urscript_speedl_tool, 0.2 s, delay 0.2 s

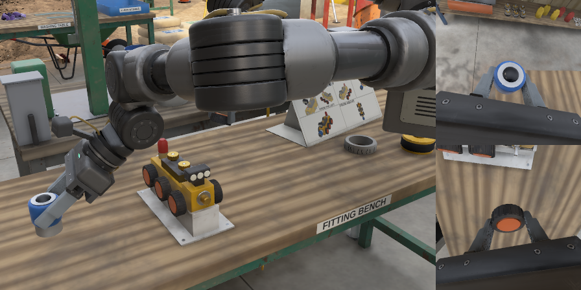R 4 433 1102, 0 100 0, -76 0 65, 54. L -283 400 611, -72 65 -25, -32 0 95, 47. Base. Camera 1448, -1 42 91, 100 1 0

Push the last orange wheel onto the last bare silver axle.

speedl(in_tool([0.006, 0.002, 0.018, -0.05, 0.27, 0.04]), a=5) # right
rq_move(151) # right
speedl(in_tool([0.000, 0.000, 0.000, 0.00, 0.00, 0.00]), a=5) # left
rq_move(169) # left
set_base([0.000, 0.000, 0.00])
